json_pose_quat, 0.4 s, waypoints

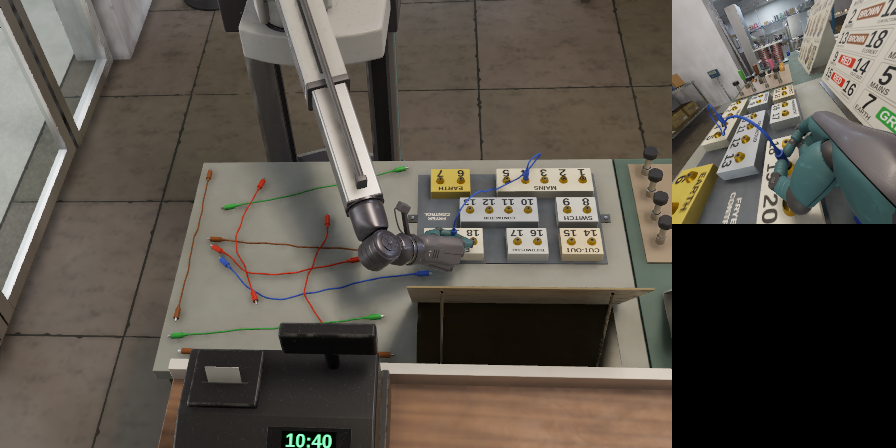R 549 407 40, -80 17 -58, 27 96 -8, 0, tips 20 37 104, 20 57 102, 7 33 71, -8 29 64, -17 31 57. Base. Camera 1724 432 1484, -63 -15 -76, -13 99 -9
{"arm": {"position": [0.549, 0.407, 0.040], "rotation": [0.458, -0.140, -0.877, -0.026], "gripper": 0.000, "thumb": [0.020, 0.037, 0.104], "index": [0.020, 0.057, 0.102], "middle": [0.007, 0.033, 0.071], "ring": [-0.008, 0.029, 0.064], "little": [-0.017, 0.031, 0.057]}, "base": [0.000, 0.000, 0.000]}

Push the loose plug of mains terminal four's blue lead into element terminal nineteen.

{"arm": {"position": [0.547, 0.407, 0.028], "rotation": [0.459, -0.140, -0.877, -0.024], "gripper": 0.001, "thumb": [0.021, 0.062, 0.084], "index": [0.025, 0.036, 0.085], "middle": [0.007, 0.032, 0.070], "ring": [-0.008, 0.028, 0.063], "little": [-0.016, 0.031, 0.057]}}
